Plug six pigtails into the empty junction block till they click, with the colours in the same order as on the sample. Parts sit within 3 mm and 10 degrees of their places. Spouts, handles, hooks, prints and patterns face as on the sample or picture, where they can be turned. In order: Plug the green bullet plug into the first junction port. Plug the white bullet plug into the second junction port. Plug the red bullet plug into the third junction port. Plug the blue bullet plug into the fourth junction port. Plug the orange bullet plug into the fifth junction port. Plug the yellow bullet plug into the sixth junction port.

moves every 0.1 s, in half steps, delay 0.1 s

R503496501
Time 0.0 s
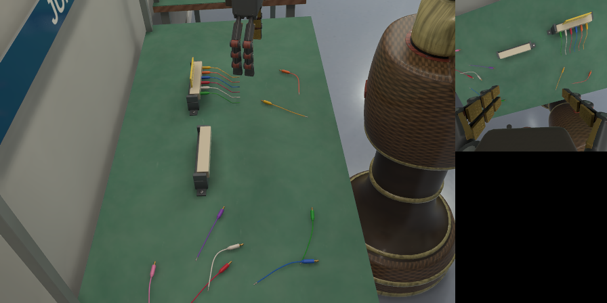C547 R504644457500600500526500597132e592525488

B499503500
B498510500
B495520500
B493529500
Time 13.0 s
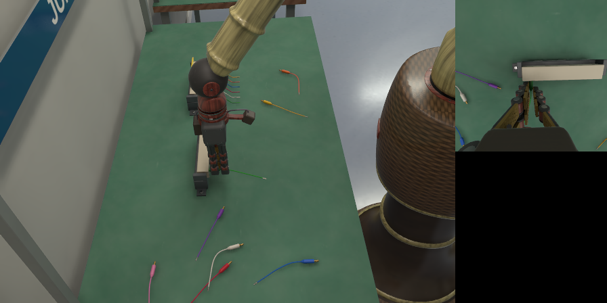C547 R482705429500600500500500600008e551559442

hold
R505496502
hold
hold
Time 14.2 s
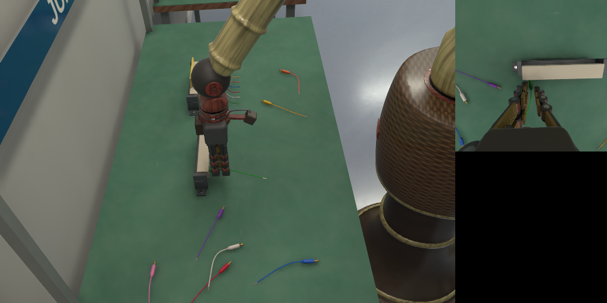C547 R482706429500600500500500600015e552558442

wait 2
R503492501
R504486500
R504480500
R506476498500498500500
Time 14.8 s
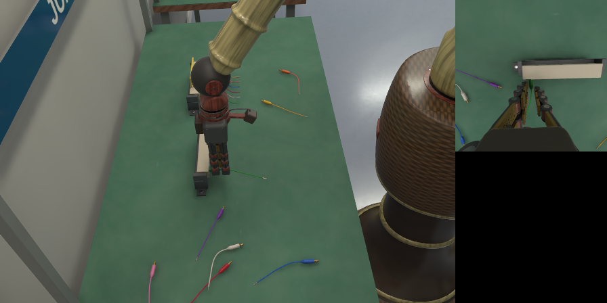C547 R482704429500600500500500600015e552557443

R508472493500488500500
R508468488500474500509
R506466483500458500500
R506468476502446499500
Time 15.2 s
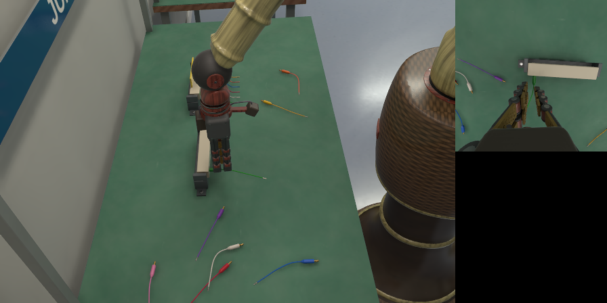C547 R483699427500600500487500599015e555554442

R507472467502436499500
R506474459500428500500
R506476453500424500500
R507480449500424500500
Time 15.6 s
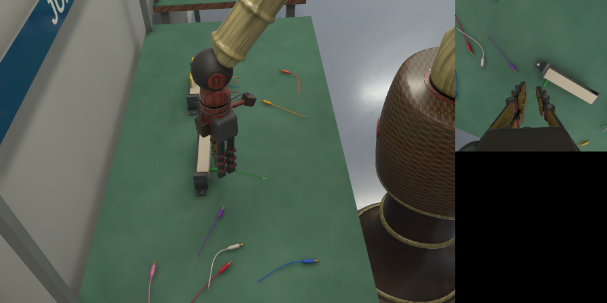C547 R484693419500600501442499582024e558551439

R508486446500426500500
R507490444499426498500
R504492443499424498500
R503494444500424500500
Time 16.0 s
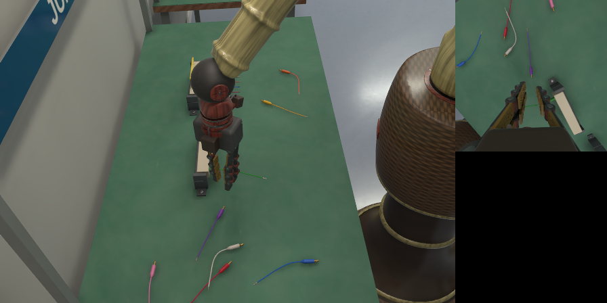C547 R485691408500600501408500539024e559551433

R505498445498426501500
R505500445498426501500
R503502445500424500500
R505504445500424500500
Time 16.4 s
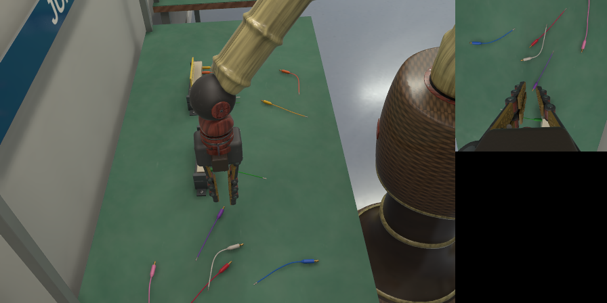C547 R485692395500600501401500485024e559553427

R504508447500426500500
R503510452498426501500
R504516460498424501500
R505518466498424501500
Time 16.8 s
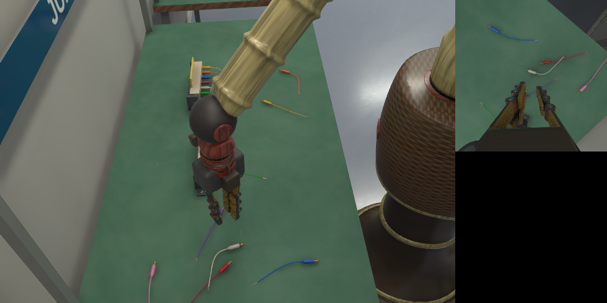C547 R485694384500600501424500435024e558557421

R503520473500424500500
R501524480500426500500
R503524486500426500500
R503524490498426501500
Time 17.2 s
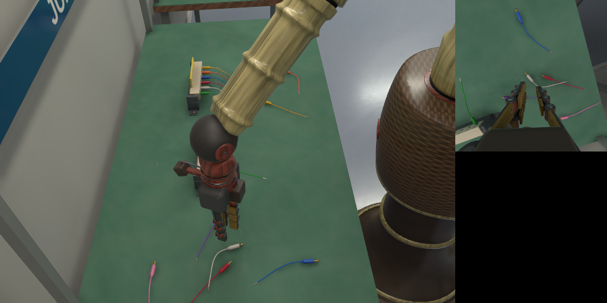C547 R485700379500600501469501405024e557561417

R502520495498430501500
R503520501500438500500
R503516503500452500500
R503512501500466500500
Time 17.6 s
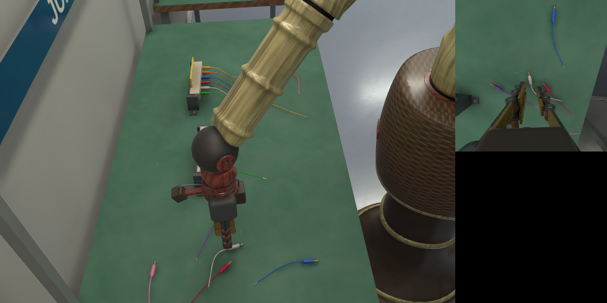C547 R485705378500600501517501401024e555565415

R503506501498482501500
R503502501
R503498503
hold
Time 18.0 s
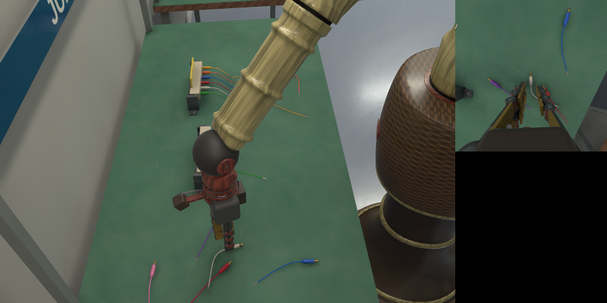C547 R485707378500600500528500404024e554566415

R503496501
hold
R503498501
R503502501
R503508501500502500500
R503516501500504500500
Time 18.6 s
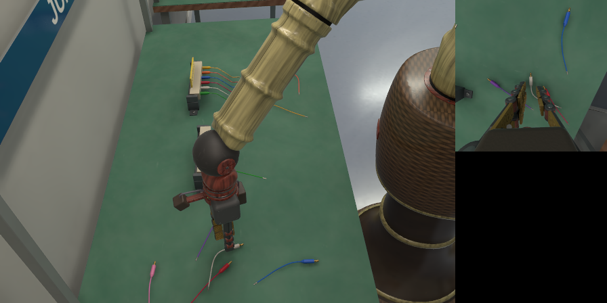C547 R485708378500600500528500404024e554567415

R503520501500504500500
R503522501
R503518501501502502500
R503512501
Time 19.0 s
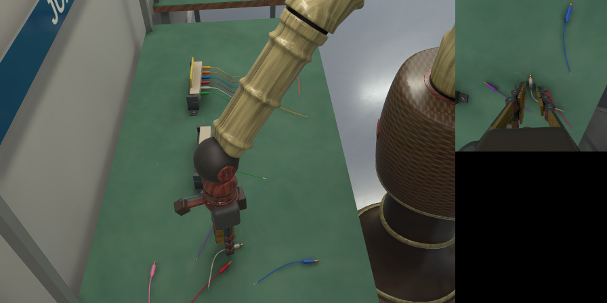C547 R485712378500600500526500403024e552570414

R503506501500500500476
R503502501
R501500502
R501500502
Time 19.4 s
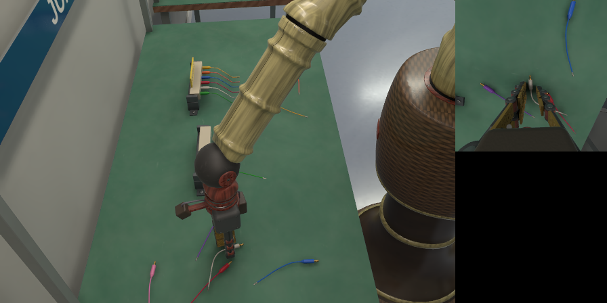C547 R486715378500600501525500403024e552571413

hold
R503500503
hold
hold
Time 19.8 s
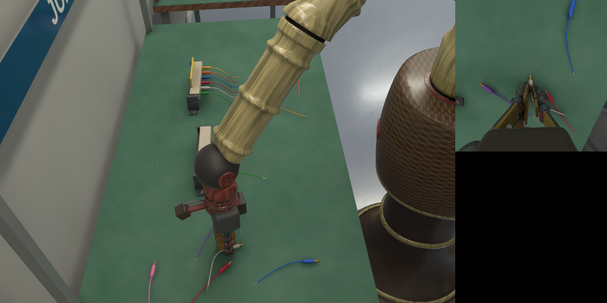C547 R485715378500600500525500403008e551572413

R503492501
R503484503
R503472503
R504464505499502503500
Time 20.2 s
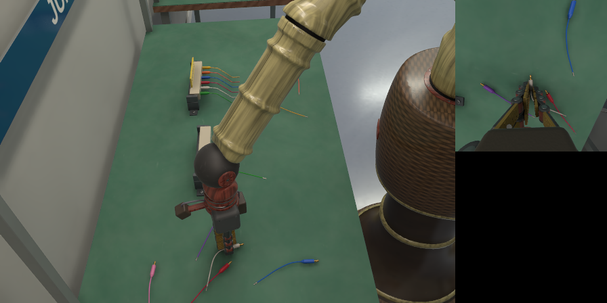C547 R485715378500600500525500403008e552571414

R503454508500512500500
R505448513500526500500
R506444521500542500500
R509444529500554500500
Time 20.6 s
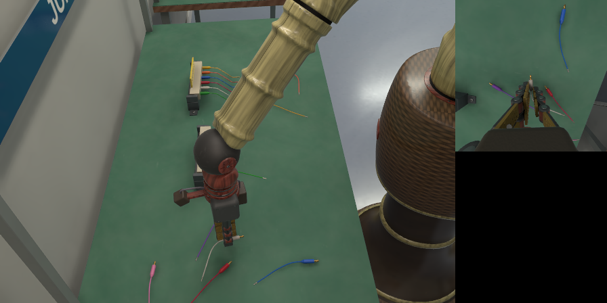C547 R486706379500600500516500401008e555565416

R509448537500564500500
R510456545500570500500
R512462555499574498500
R514468561499574498500
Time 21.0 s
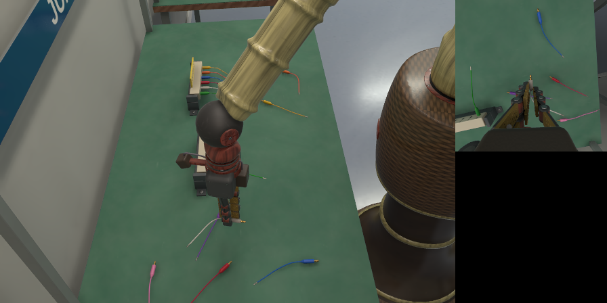C547 R487696387499600500472500404008e559557421

R514476567500574500500
R516484571502574499500
R516490573502576499500
R516494573502576499500
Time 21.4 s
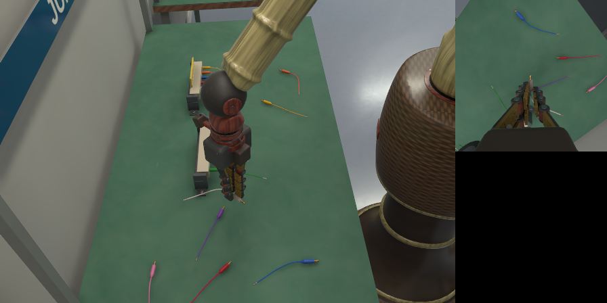C547 R490692400500600500426500433008e562550429

R516496573500574500500
R516498573500574500500
R514500572500574500500
R512502568502574499500
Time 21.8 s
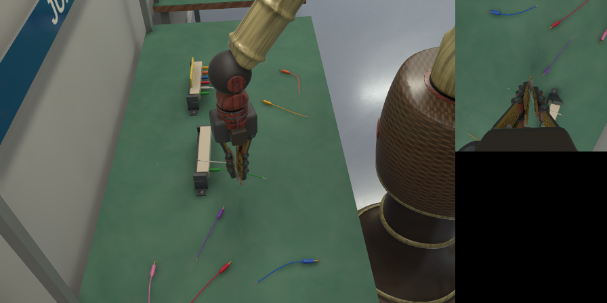C547 R493691415500600500402500482008e564547437

R510504560502574499500
R508508555500574500500
R505510547500574500500
R502512540500574500500
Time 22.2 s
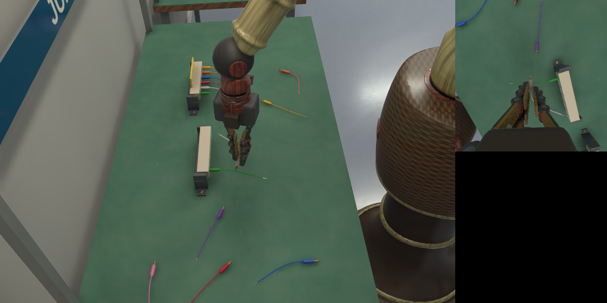C547 R495693428500600500406500535008e564546443

R498516530500574500500
R495520521501574502500
R489526510501574502500
R485530506500574500500
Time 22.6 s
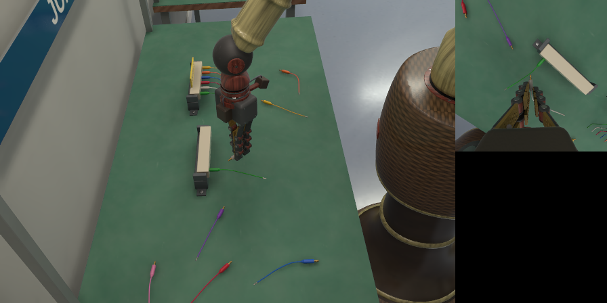C547 R494697435500600500438500579008e562548446

R484530502500570500500
R482524503500562500500
R481514501499548503500
R484506502499534503500
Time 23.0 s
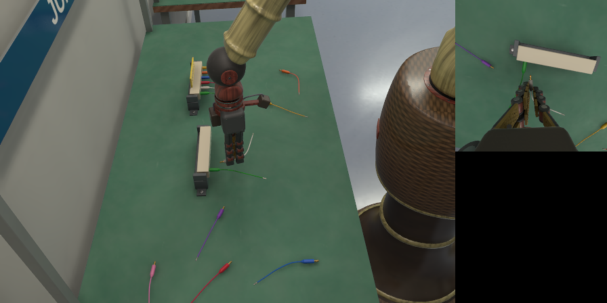C547 R490704435500600500484500599008e557553446

R488500502500518500500
R492498501500506500500
hold
hold
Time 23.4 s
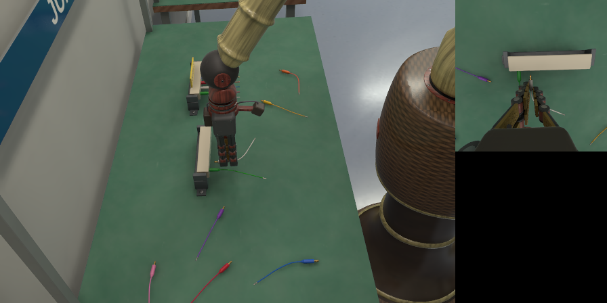C547 R487705436500600500501500600008e554556446

hold
R499496503
R494496502
R492496503
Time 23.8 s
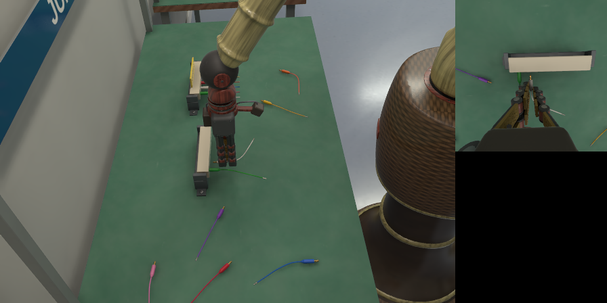C547 R486705436500600500500500600008e554556446

R492496501
R492496501
R492494501
R492494503
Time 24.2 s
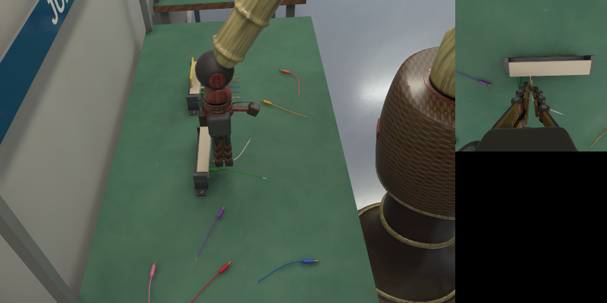C547 R484705436500600500500500600008e553557446

R490494502
R487494500
R485492501
R485492499
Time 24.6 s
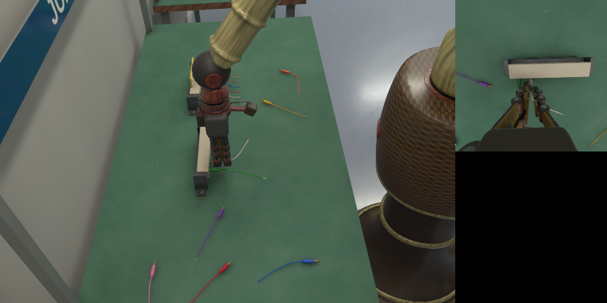C547 R483705436501600500500500600008e552558446

R483492500
R478490499
R477490500
R477490500
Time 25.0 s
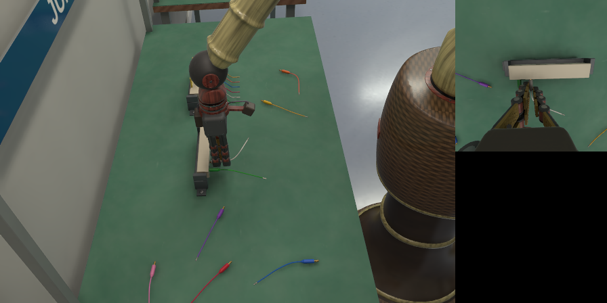C547 R482705436503600500500500600008e551559446

hold
R489492500
R498494501
R504496500
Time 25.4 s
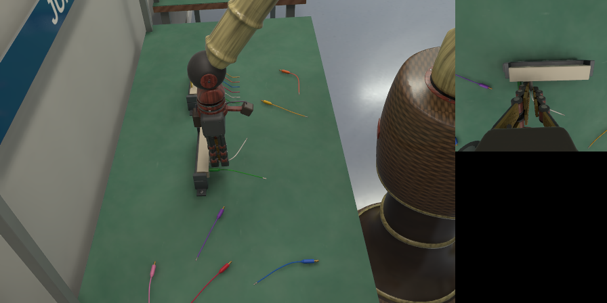C547 R482705436502600500500500600008e551559446

R509496501
R509496501
hold
hold
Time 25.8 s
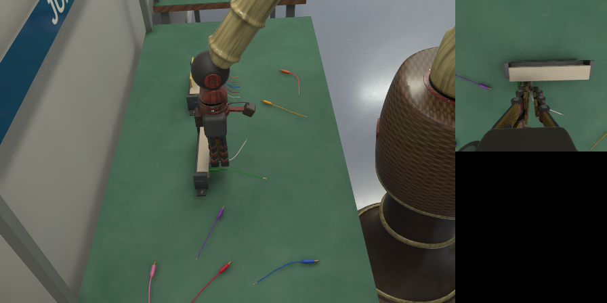C547 R482705436499600500500500600008e552558446

R509496501500500500510
R509496501500500500507
hold
hold
